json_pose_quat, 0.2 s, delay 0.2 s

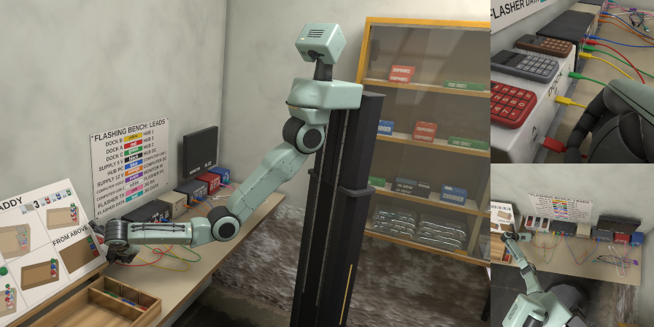R 672 -260 26, 35 -34 -88, -81 -58 -10, 0, tips 22 45 129, 25 62 131, 8 54 77, -14 51 68. Base. Camera 847 951 817, -47 -82 -31, -88 48 7
{"arm": {"position": [0.672, -0.260, 0.026], "rotation": [0.070, 0.855, -0.454, 0.239], "gripper": 0.000, "thumb": [0.022, 0.045, 0.129], "index": [0.025, 0.062, 0.131], "middle": [0.008, 0.054, 0.077], "ring": [-0.014, 0.051, 0.068]}, "base": [0.000, 0.000, 0.000]}

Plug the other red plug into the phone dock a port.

{"arm": {"position": [0.673, -0.261, 0.027], "rotation": [0.069, 0.855, -0.453, 0.242], "thumb": [0.023, 0.050, 0.127], "index": [0.026, 0.057, 0.128], "middle": [0.009, 0.054, 0.077]}}
